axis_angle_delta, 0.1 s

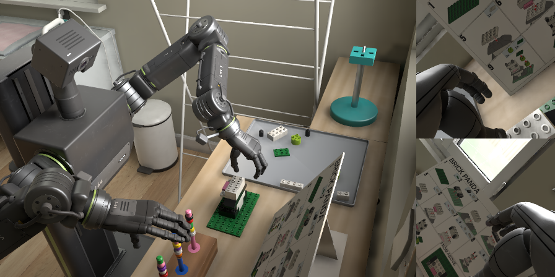R 471 -281 286, 31 14 -94, 85 40 34, 81, tips 13 -10 103, 18 89 104, 3 90 105, -11 90 102, -24 88 86. L 502 82 133, -1 0 -100, -100 1 1, 42, tips 13 -12 105, 20 -67 105, 6 -67 105, -9 -34 56, -18 -32 50. Base. Camera 771 -652 854, -36 70 -61, 91 40 -8

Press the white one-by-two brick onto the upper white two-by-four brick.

right position: 0.0 0.0 0.0
left position: 0.0 0.0 0.0; gripper: 4.5; thumb: 0.0 0.5 0.0; index: -0.2 -0.7 0.1; middle: -0.1 0.9 -0.5; ring: 0.0 0.0 0.0; little: 0.0 0.0 0.0
base: 0.0 0.0 0.0
